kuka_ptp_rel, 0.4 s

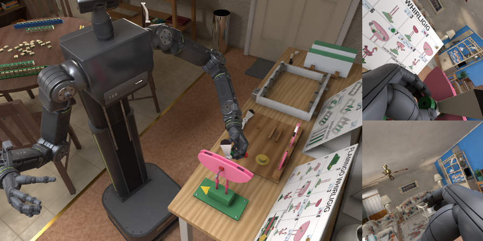R joints -15 15 66 131 -86 67 -155, 345 -408 385, 67 70 -24, 73 -58 35, 81, tips 13 -10 103, 18 89 104, 3 90 105, -11 90 102, -24 88 86. L joints 20 53 -44 104 107 -6 48, 532 134 223, 20 -98 0, -93 -19 30, 17, tips 13 -22 104, 20 -51 105, 4 -52 105, -8 -33 52, -17 -33 47. Torso joints 826. Base. Camera 868 -386 981, -54 47 -70, 69 73 -4

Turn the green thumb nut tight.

R: PTP_REL {A1 0.03, A2 -0.01, A3 -0.17, A4 0.12, A5 -0.21, A6 -0.08, A7 0.10}
L: PTP_REL {A1 -6.45, A2 -32.27, A3 31.48, A4 -15.27, A5 14.32, A6 -34.97, A7 -68.45}
L: GRIP(1.9)
L: SET_ring({ring_x 0.2, ring_y 0.2, ring_z -2.7})
L: SET_little({little_x -0.8, little_y -0.1, little_z -3.6})
